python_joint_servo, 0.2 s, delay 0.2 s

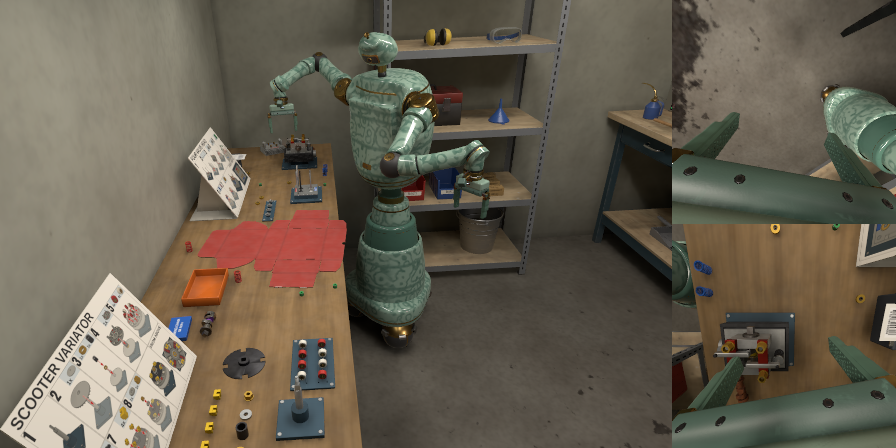R joints 44 115 -46 125 132 -83 -29, 296 -456 194, 6 11 -99, 93 -37 1, 110. L joints 69 14 95 119 65 132 0, 154 573 83, 0 0 -100, 0 -100 0, 110. Torso joints 350. Base. Camera 1438 1523 832, -52 -72 -46, -80 60 -4
right.servo_j([0.771, 2.001, -0.797, 2.190, 2.307, -1.446, -0.506])
right.gripper.move(0.110)
left.servo_j([1.201, 0.241, 1.659, 2.085, 1.131, 2.295, 0.007])
left.gripper.move(0.110)
torso.move(0.350)
base.move(0.000, 0.000, 0.000)

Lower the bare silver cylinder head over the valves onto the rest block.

right.servo_j([0.849, 2.064, -1.005, 1.953, 2.330, -1.458, -0.902])
left.servo_j([1.201, 0.241, 1.659, 2.086, 1.131, 2.295, 0.008])
